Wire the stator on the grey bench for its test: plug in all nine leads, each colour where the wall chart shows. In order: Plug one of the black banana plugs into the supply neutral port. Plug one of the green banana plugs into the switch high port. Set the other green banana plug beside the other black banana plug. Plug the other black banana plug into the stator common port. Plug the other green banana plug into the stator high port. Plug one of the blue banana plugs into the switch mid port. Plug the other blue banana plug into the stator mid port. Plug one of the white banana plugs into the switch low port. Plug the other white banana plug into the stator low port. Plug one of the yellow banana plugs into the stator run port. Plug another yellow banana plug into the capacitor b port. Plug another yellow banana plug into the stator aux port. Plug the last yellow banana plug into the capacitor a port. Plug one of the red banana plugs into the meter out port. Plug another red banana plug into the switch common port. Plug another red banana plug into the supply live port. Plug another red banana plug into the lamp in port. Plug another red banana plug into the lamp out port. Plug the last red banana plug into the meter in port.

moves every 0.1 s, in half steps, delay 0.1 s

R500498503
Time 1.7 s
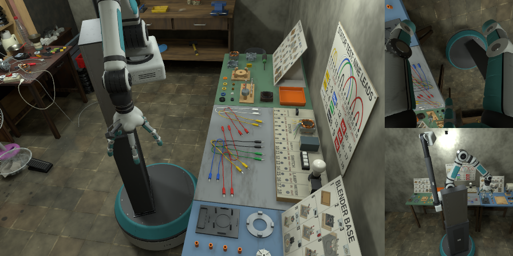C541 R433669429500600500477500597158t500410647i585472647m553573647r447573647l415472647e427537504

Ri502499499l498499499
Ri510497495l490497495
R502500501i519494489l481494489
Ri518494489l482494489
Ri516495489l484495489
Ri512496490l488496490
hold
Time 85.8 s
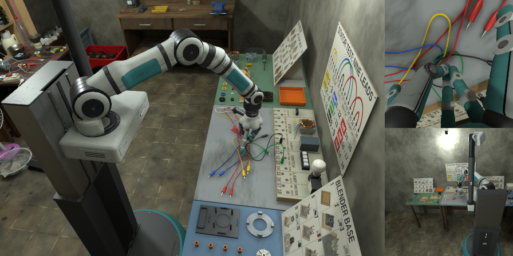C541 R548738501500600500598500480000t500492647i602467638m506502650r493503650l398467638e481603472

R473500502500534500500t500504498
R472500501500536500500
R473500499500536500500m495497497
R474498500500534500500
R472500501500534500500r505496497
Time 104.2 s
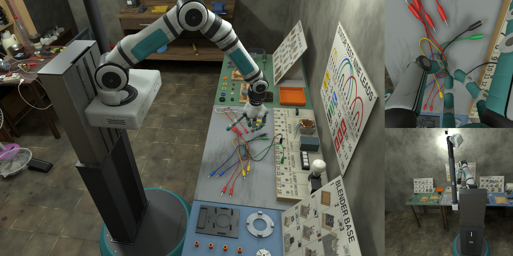C541 R551724503498600505549505413019t500482646i612463629m511514647r489514646l387463629e488582491

R491498465 B500516500
R489498466 B500517500
R489498466 B501517500
R491498465 B501517500
R491498465 B500517500
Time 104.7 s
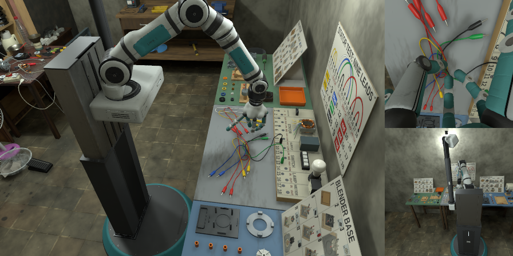C541 R551724503498600505549505413019t500482646i612463629m511514647r489514646l387463629e490580495

R491496465 B500517500
R490496464 B501517500
R490498464 B501518500
R490500464 B500518500
R491498465 B500518500
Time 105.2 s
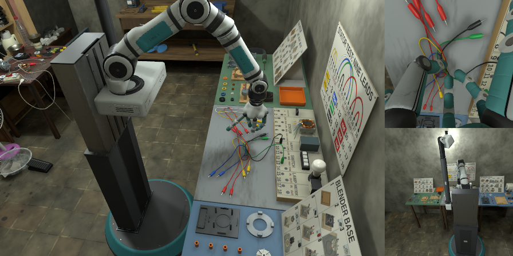C541 R551724503498600505549505413019t500482646i612463629m511514647r489514646l387463629e491579499

R490498464 B501517500
R490498464 B501517500
R491498463 B500518500
R490498464 B500518499
R489498466 B501518500
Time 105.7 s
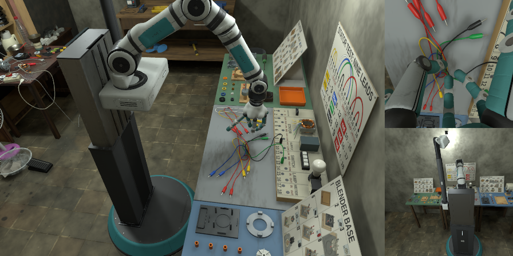C541 R551724503498600505549505413019t500482646i612463629m511514647r489514646l387463629e493578503

R491498463 B501517500
R493498464 B500517500
R490498464 B500518500
R490498464 B501518500
R491498465 B501517500
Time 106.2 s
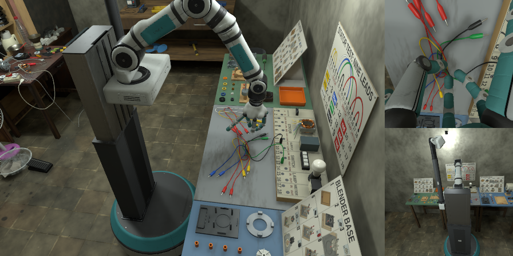C541 R551724503498600505549505413019t500482646i612463629m511514647r489514646l387463629e494577507

R491498465 B500517500
R490498464 B500517500
R489498466 B500517500
R490498464 B501517500
R491498465 B501517500
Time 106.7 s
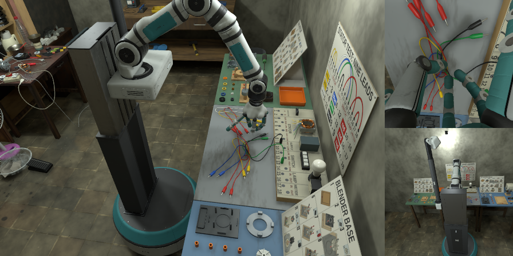C541 R550724503498600505549505413019t500482646i612463629m511514647r489514646l387463629e495577511

R491500465 B501517500
R490500467 B500517500
R490498467 B500516500
R490496467 B500516500
R492498468 B501516500
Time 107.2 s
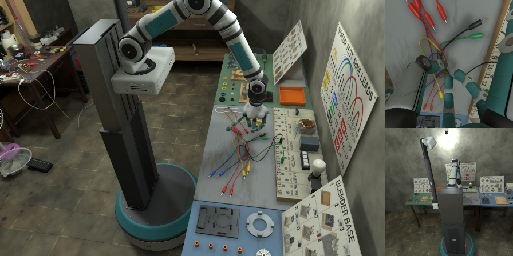C541 R550724503498600505549505413019t500482646i612463629m511514647r489514646l387463629e496577515

R492498468 B501516500
R491498470 B500515500
R491498470 B500515500
R491498470 B500515500
R493498469 B501515500
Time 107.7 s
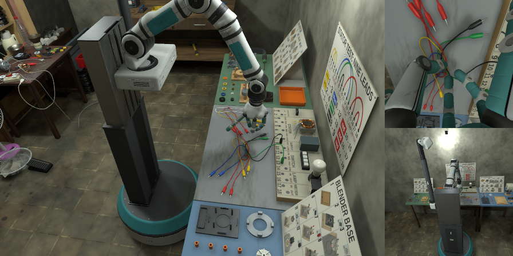C541 R550724503498600505549505413019t500482646i612463629m511514647r489514646l387463629e496577519

R492498471 B501515500
R494498472 B500514500
R491498473 B500514500
R491498473 B500514500
R492500474 B501513500
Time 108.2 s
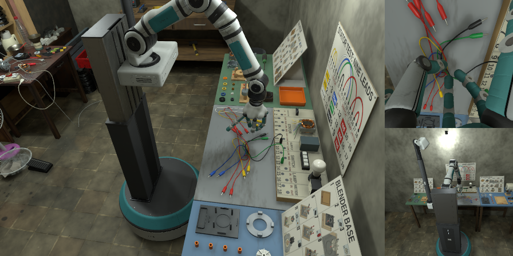C541 R550724503498600505549505413019t500482646i612463629m511514647r489514646l387463629e497578522

R492500474 B501513500
R492498474 B500513500
R493498477 B500512500
R493498477 B500512500
R494498475 B500512500
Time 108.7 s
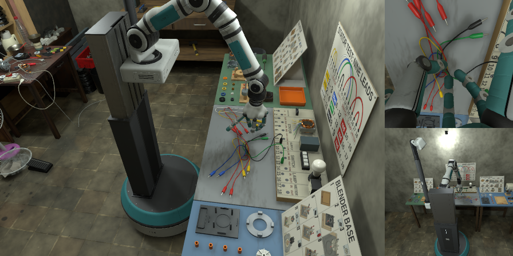C541 R550724503498600505549505413019t500482646i612463629m511514647r489514646l387463629e497579526

R494498478 B501511500
R493498479 B501511500
R493500479 B500511500
R492498481 B500510500
R492498481 B500509500
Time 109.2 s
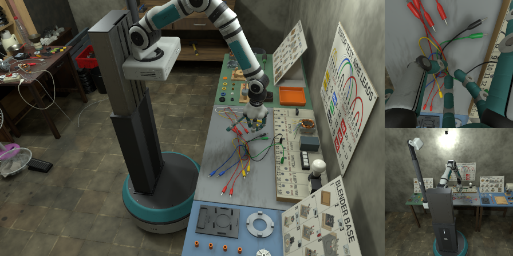C541 R551724503497600505549505413019t500482646i612463629m511514647r489514646l387463629e498580529

R495498481 B500509500
R496498482 B500509500
R495498484 B501509500
R494498485 B501508500
R494498485 B500508500
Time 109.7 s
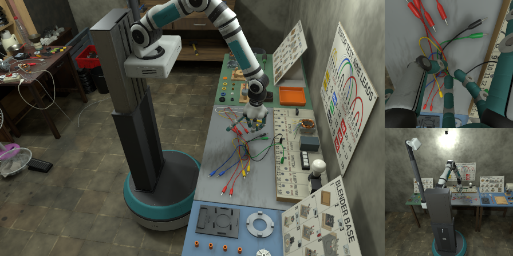C541 R551724503498600505549505413019t500482646i612463629m511514647r489514646l387463629e498580531

R494498485 B500507500
R494498488 B500507499
R497498488 B500506500
R497498488 B500506500
R496498489 B500505500
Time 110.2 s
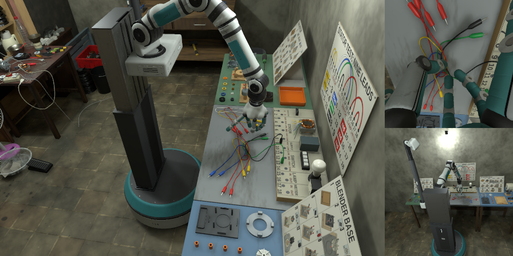C541 R551724503498600505549505413019t500482646i612463629m511514647r489514646l387463629e498581533

R496500492 B500505500
R496500492 B500504500
R495498494 B500504500
R495498494 B500504500
R496498495 B500503500
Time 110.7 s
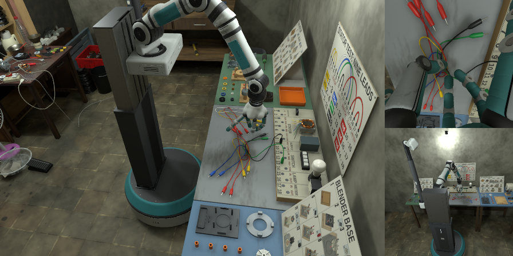C541 R550724503498600505549505413019t500482646i612463629m511514647r489514646l387463629e498581534

R498498496 B500502500
R498498496 B501502500
hold
R498498499 B500501500
hold
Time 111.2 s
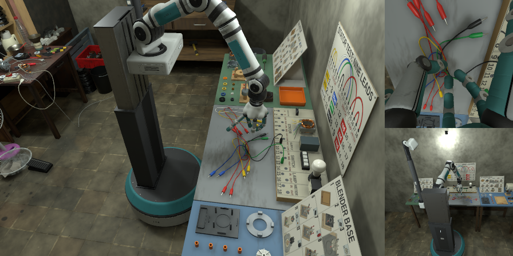C541 R551724503497600505549505413019t500482646i612463629m511514647r489514646l387463629e498582535

hold
hold
hold
R516498515504504501500m499500500
R535500533509508505500
R553506546514512508500
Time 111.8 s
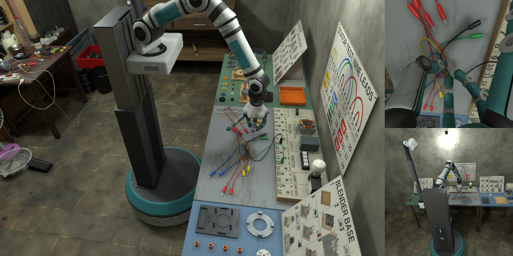C541 R552724504497600506548507412019t500482646i612463629m511514647r489514646l387463629e499582535

R561516555517516508500
R556536551514512505500
R545552540510508503500
R531554529
R520546520
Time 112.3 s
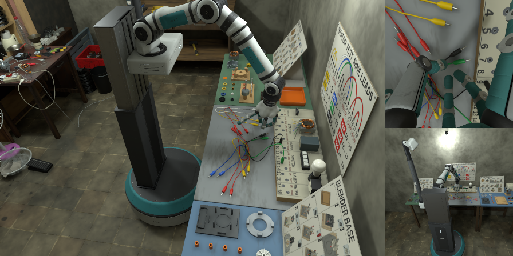C541 R567731517492598518537520409019t500482646i612463629m510514647r489514646l387463629e508597538

R509526512
hold
hold
R498498499500500500500
R498498499
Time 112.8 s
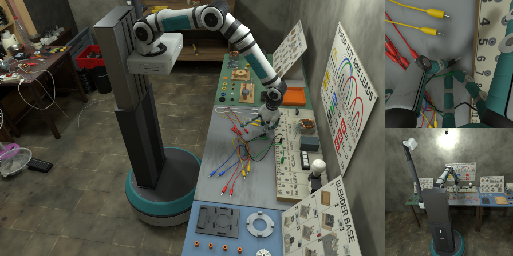C541 R570738520492598519537521409019t500482646i612463629m510514647r489514646l387463629e511603539

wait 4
R499498502
hold
hold
hold
R497520498
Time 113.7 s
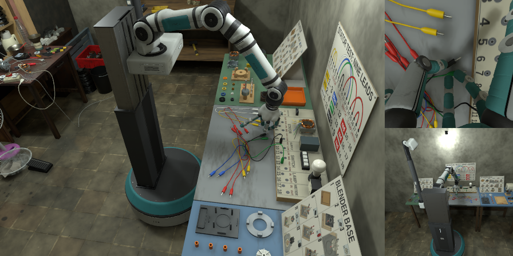C541 R570738520492598519537521409019t500482646i612463629m510514647r489514646l387463629e511603539

R495540496
R497544498
R498534499
R497524500
R496514502
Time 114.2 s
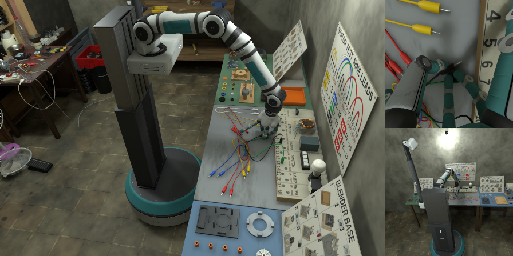C541 R569747519492598519537521409019t500482646i613463629m510514647r489514646l387463629e512610538

R494506508
R491504515
R488502521r499502501
R487498523
R486498525
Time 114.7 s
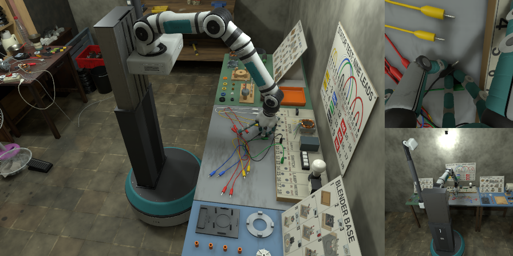C541 R568749523492598519537521409019t500482646i613463629m510514647r490514646l387463629e513610539

R487498523
R491498518
R493498512
R494500508
hold
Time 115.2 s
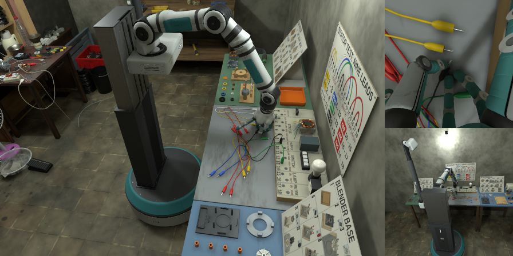C541 R565749528492598519537521409019t500482646i613463629m510514647r490514646l387463629e513607541

hold
hold
R498478499t500498500m502502500r499501500
R500462497500502500500t500495500m504505500r497504500
R500464497497514500500t500492500m505507500r495506500
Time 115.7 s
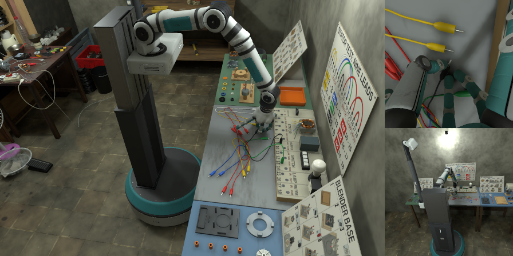C541 R566746528492598519536521409021t500481646i613463629m511515647r489515646l387463629e513605541

R497476500496528502500
R497482500494542501500r497504500
R498488499493552502500
R498488499493558502500
R497488500493562502500
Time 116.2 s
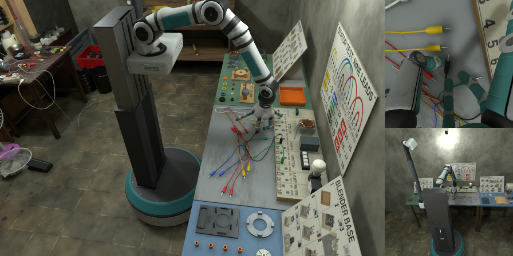C541 R566741527497599516502516401036t500474646i613463629m515521647r485521646l387463629e511598542

R496486502494564501500
R493490502496562499500
R492492501496562499500
R490496503496562499500
R492500504497560498500
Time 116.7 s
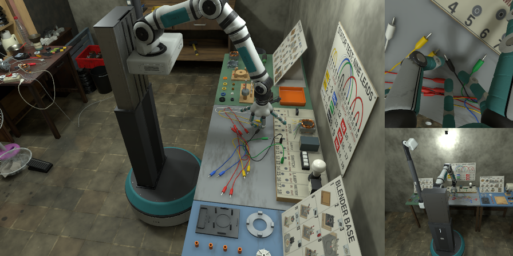C541 R565739527505599511445512417036t500474646i613463629m515521647r484521646l387463629e509592543

R493504502500556497500
R494506501501546498500
R497504500500534497500
R497502500500518497500
hold
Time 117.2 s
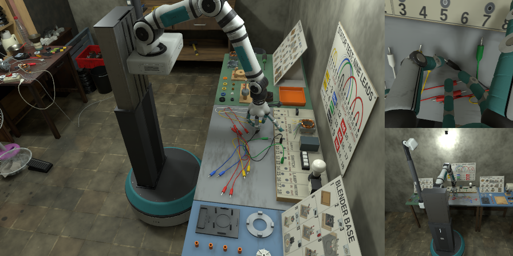C541 R564740528511599507416513448036t500474646i613463629m515521647r484521646l387463629e509590544

R498498499500500500500
hold
hold
R496504499498486499500
R494510498496474499500
